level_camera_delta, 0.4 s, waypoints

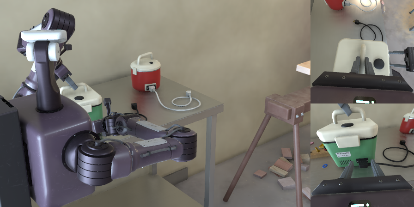R -249 849 1735, -45 37 81, 87 0 49, 52. L -351 728 1849, 46 84 29, 50 2 -87, 15. Camera 929, -1 40 92, 100 2 0

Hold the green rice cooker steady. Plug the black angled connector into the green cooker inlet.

R512450457500500500500 L500499501500500500485
